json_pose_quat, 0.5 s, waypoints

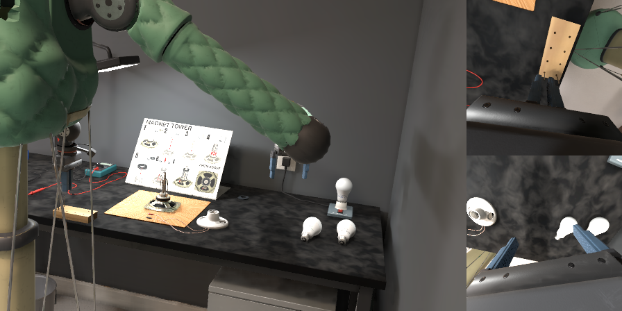R 671 -610 201, 0 0 -100, 47 -88 0, 110. L 476 131 96, 0 0 -100, -100 1 0, 13. Base. Camera -1023 -777 659, 95 21 -23, 23 -97 8
{"right": {"position": [0.671, -0.610, 0.201], "rotation": [0.001, 0.970, 0.241, 0.001], "gripper": 0.110}, "left": {"position": [0.476, 0.131, 0.096], "rotation": [0.000, 0.704, -0.710, 0.001], "gripper": 0.013}, "base": [0.000, 0.000, 0.000]}

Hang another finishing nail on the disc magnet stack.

{"right": {"position": [0.672, -0.611, 0.201]}, "left": {"position": [0.473, 0.135, 0.095], "rotation": [0.001, 0.704, -0.710, 0.000]}}
